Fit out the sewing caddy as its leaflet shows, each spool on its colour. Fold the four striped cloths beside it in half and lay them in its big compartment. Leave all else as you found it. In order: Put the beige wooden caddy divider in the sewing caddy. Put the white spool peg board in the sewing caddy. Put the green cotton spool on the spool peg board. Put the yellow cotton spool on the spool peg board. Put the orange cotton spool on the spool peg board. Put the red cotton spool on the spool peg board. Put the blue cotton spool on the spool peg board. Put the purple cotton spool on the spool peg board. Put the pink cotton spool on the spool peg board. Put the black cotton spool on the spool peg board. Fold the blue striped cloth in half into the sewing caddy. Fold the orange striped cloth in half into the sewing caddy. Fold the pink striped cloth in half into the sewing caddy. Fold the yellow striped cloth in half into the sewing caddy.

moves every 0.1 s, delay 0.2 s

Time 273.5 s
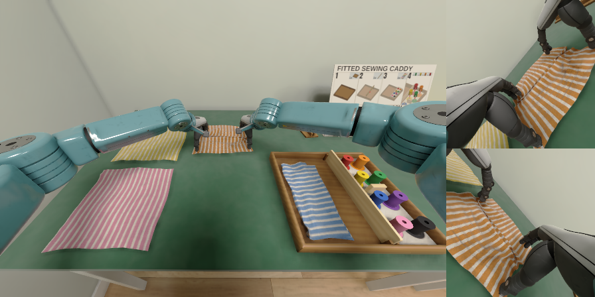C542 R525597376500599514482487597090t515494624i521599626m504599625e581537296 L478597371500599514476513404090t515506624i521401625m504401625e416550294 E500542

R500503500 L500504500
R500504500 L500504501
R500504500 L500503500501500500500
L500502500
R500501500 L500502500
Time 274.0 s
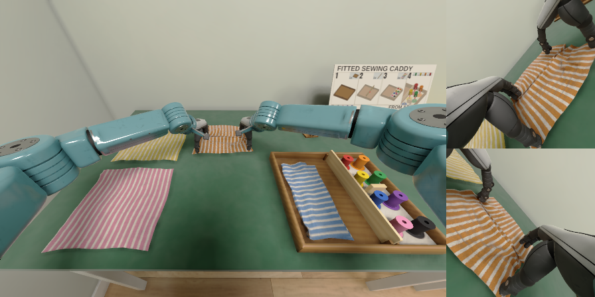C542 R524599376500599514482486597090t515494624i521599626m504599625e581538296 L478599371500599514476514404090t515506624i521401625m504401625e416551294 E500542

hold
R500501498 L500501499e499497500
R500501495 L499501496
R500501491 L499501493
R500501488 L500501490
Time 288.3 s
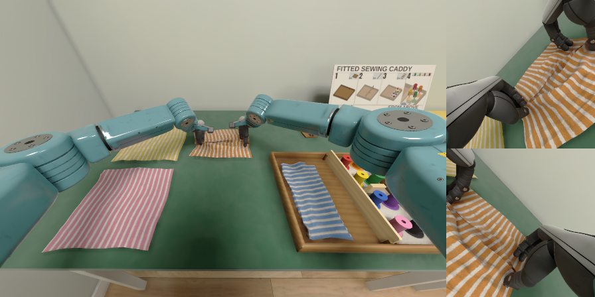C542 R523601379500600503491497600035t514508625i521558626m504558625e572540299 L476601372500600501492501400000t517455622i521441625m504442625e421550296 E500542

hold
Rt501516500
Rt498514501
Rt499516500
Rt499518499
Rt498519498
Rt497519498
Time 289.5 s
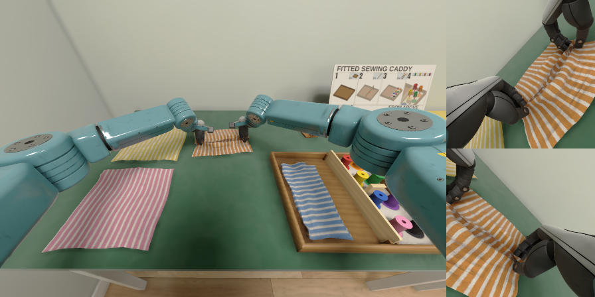C542 R522601379500600503491497600004t511539623i521558626m504558625e572540299 L476601371500600501492501400000t517455622i521441625m504442625e421550296 E500542

Rt505509497
Rt503507498
Rt502505499
hold
Li500511496m500510495
hold
Lm500510494
Li499510496m501508495
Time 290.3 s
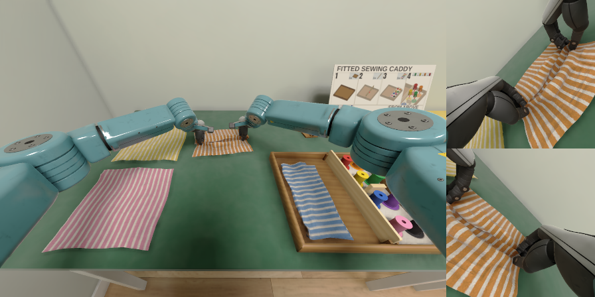C542 R522601379500600504491496600000t516544623i521559626m504559626e572540299 L476601372500600501492501400000t518456623i522442625m504445623e421550296 E500542

Li499510496
Lm501506496
Li498510496
Li498510496m500505496
hold
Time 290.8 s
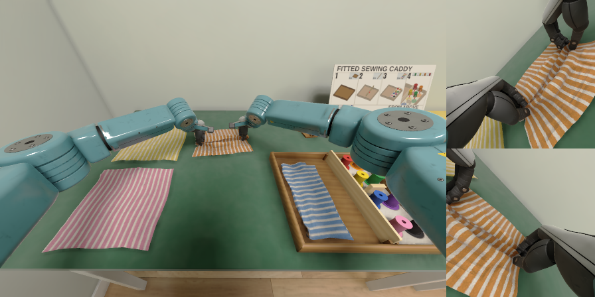C542 R522601379500600504491496600000t516544623i521559626m504559626e572540299 L476601372500600501492501400000t518458623i522444624m505451620e421550296 E500542

Li499510496
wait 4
L500502501
hold
hold
hold
Ri500493498m500492497
Ri499489496m500490495
hold
Rm501490495
Ri499490496m501491495
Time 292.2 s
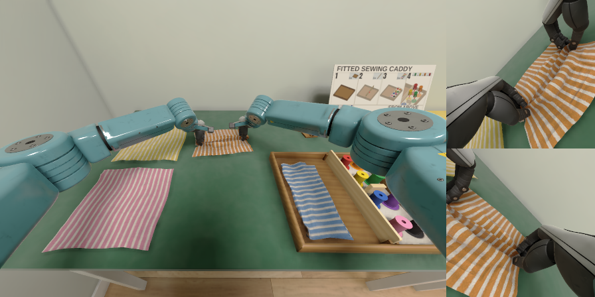C542 R523601380500600504491496600000t516542623i521558625m504556624e572540299 L476601372500600501492501400000t518459624i521444624m505452619e421550296 E500542

hold
hold
Rt501508497i500490496
hold
Rm500493495
hold
Rm500493495
Rm500493495
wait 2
Rm501493495
hold
R499500500 L499501500
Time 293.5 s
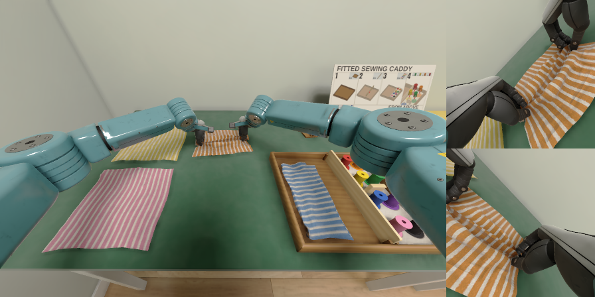C542 R523601380500600504491496600000t517540624i522555625m504551620e572540299 L476601372500600501492501400000t518459624i521444624m505452619e421550296 E500542

R499499500 L499499500
R499497500 L500497500
R500495500 L500495500
R500492500 L500493500
R500492500i499492496 L500492500
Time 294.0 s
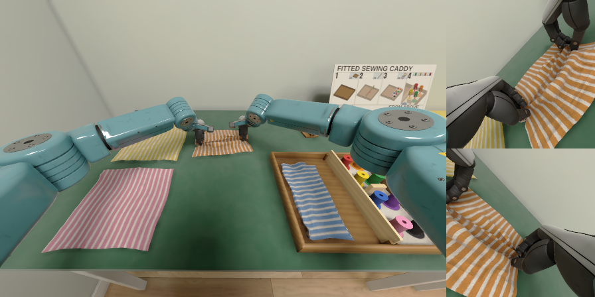C542 R522600379500600504491496600000t517539624i522554624m505550619e572540298 L476600371500600501492501400000t518459624i521445624m505452619e421550295 E500542

R500491500 L500491500
R500491500 L500491501
R500492500i499492496 L500492501
R500493500i499491496 L500493500
R500494500 L500494500
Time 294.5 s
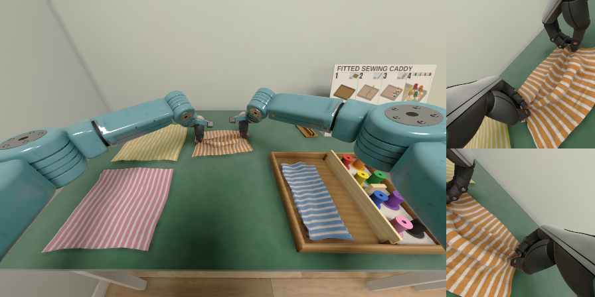C542 R522595380500600504491496600000t517539624i522553623m505549619e572538298 L476596372500600501492501400000t518459624i521445624m505452619e421548296 E500542

R500496500 L500496500
R500498500 L500498500
hold
hold
hold
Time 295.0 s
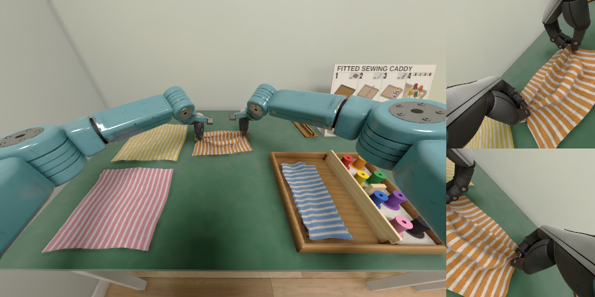C542 R523593379500600504491496600000t517538624i522553623m505549619e572536298 L476594372500600501492501400000t518459624i521445624m505452619e421547296 E500542

R500492498500499500500 L500491499
R500481497500498500500 L499481499
R500470495500498500500 L499470498500501500500
R500465492499498500500 L499465497e498481500
R499464489499500500500 L498464496500503500500e495479499
R497465484499502500500 L496465494500505500500
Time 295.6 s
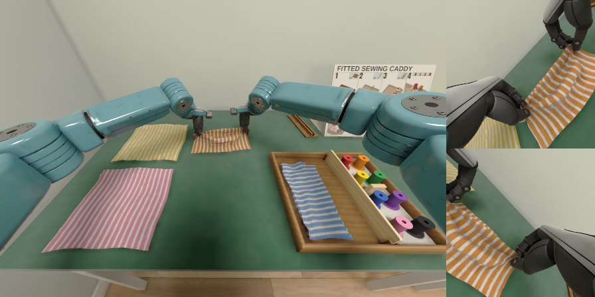C542 R522584378500600504488496599000t517538624i522553623m505549618e575530297 L476585371500600501491501400000t518459624i521445624m505452618e420541296 E500542

R492473476499505500500 L491473490499508500500
R488482468499507500500 L487482487499511500500
R485491463499509500500 L484490485500512500500
R484495461499510500500 L484495485500513500500
R483497461499511500500 L485497485499513500500
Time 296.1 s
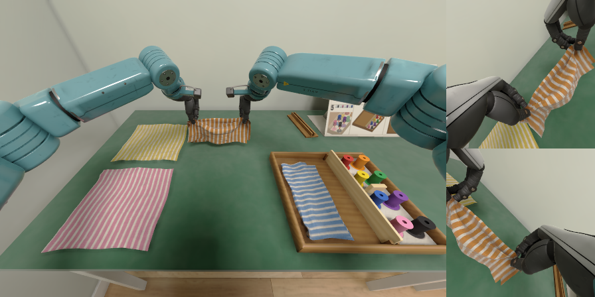C542 R519570365500600502496497600000t517538624i522553623m505549618e578521294 L471570366500600501477501403000t518459624i521445624m505452618e411536293 E500542

R481497460498510500500 L486497484499513500500
R480497460498510500500e487486498 L486497484499513500500
R480497461499510500500e483485498 L486497484499514500500
R480497461499511500500 L487497484500514500500
R479497461499512500500 L488497483500514500500
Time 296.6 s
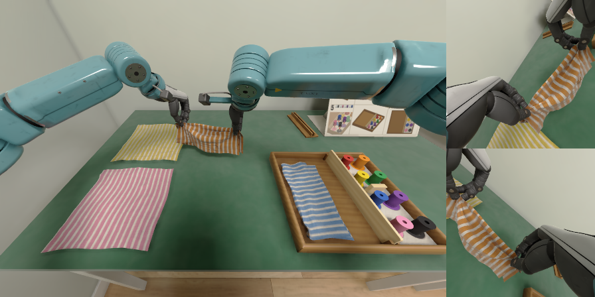C542 R509568344500600501515499599000t517538624i522553623m505549618e574513293 L464568357500600500455500411000t518459624i521445624m505453618e400538287 E500542

R478497461499513500500 L488497483499514500500
R477497462499514500500 L488497484499514500500
R477497462499514500500 L490497483500514500500
R476497462500515500500 L490498482500515500500
R476497463500515500500 L491497482499515500500e489499490
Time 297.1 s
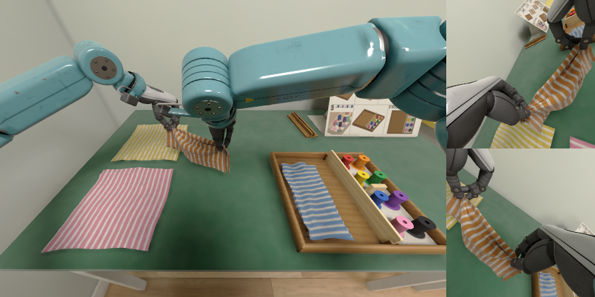C542 R498566323500600500538500593000t517538624i522553623m505549618e559508292 L457566348500600500433500426000t518459624i521445624m505453618e392539281 E500542

R476497464499515500500 L491497482499514500500
R478497467499513500500 L493497483500513500500
R480498472500511500500 L494498485500512500500
R484498479500509500500 L495498488500509500500
R489499484499507500500 L497499491499506500500
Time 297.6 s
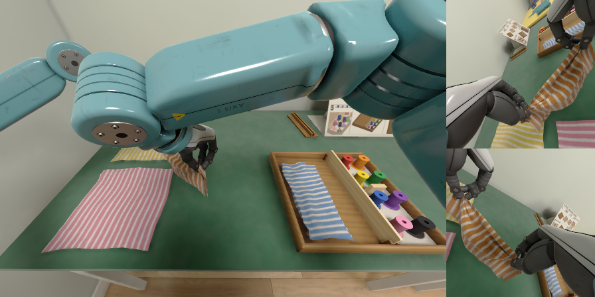C542 R486565304500600500560500580000t517538624i522553623m505549618e540507288 L453565339500600501416500446000t518460624i521445624m505453618e387540276 E500542

R494500491 L499499496499503500500
L500500499
R500500500500500500500 L500500500
hold
hold
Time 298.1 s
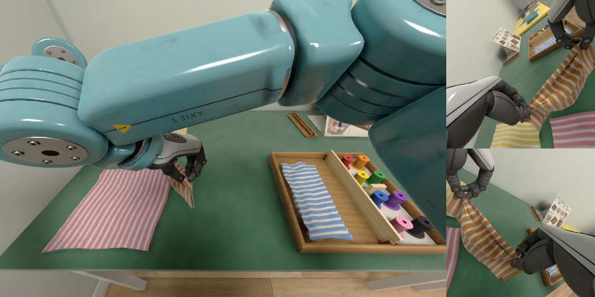C542 R481564299500600500566500575000t517538624i522553623m505549618e536507286 L452565336500600500412500452000t518460624i521445624m505453618e386540275 E500542

hold
hold
hold
L500499500
hold
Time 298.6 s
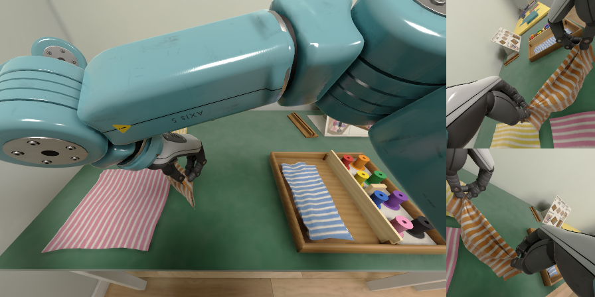C542 R481564299500600500566500575000t517538624i522553623m505549618e536507286 L452565336500600500412500452000t518460624i521445624m505453618e386540275 E500542

hold
hold
hold
hold
hold
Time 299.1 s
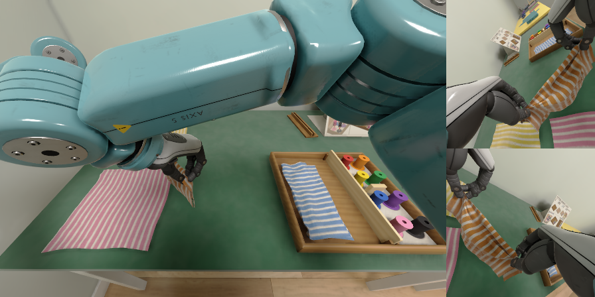C542 R481564299500600500566500575000t517538624i522553623m505549618e536507286 L452564336500600500412500452000t518460624i521445624m505453618e386540275 E500542

B500500499
B500500493
B500500481
B500500468
B499500457
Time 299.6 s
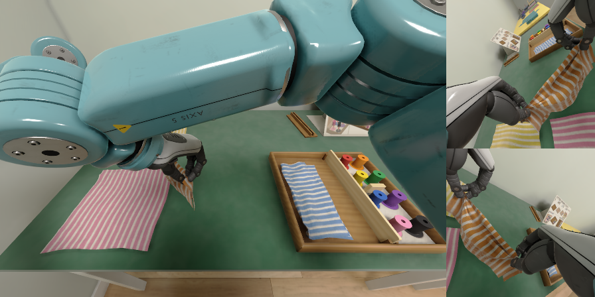C542 R481564299500600500566500575000t517538624i522553623m505549618e537507286 L452564336500600500412500452000t518460624i521445624m505453618e388540277 E500542

B499501447
B499501439
B499501433
B499501429
B499501427
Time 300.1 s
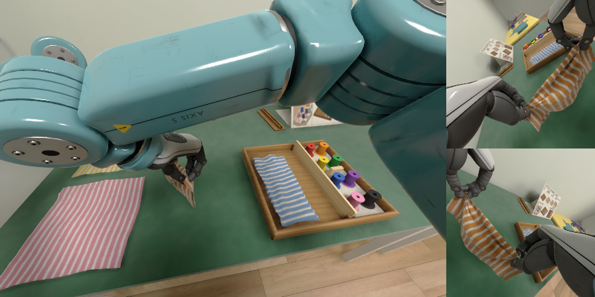C542 R481564299500600500566500575000t517538624i522553623m505549618e538507285 L452564336500600500412500452000t518460624i521445624m505453618e389540278 E500542

B499500427
B499500430
B499501434
B499501441
B499500449
